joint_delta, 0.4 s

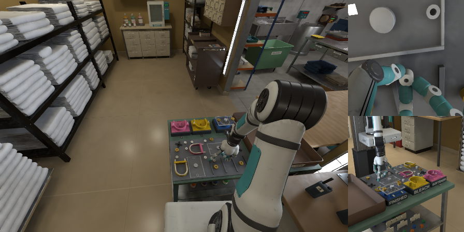R joints 21 29 124 1 27 125, 458 -153 887, 0 0 -100, -84 -55 0, 14, tips 0 -16 147, 109 -35 133, 9 13 146, -8 11 147, -107 -35 134. Torso joints 723. Base. Camera 25 184 1674, 72 -1 -70, -2 -100 0

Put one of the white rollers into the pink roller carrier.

R421484458502559526496t500502499i499500501m499499500r501499499l497498497 B500500500
